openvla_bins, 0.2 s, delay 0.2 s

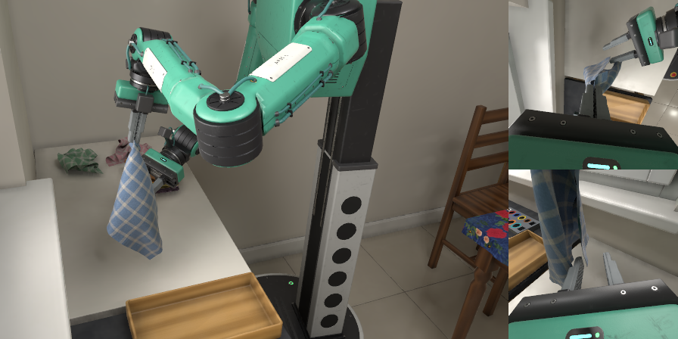R -293 60 1231, -55 67 -51, -84 -46 29, 34. L -271 -74 1108, -28 88 39, 89 9 44, 2. Base. Camera 1633, 7 -87 -49

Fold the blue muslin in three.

125 133 124 128 128 128 78 128 128 128 128 128 128 1 128 128 128
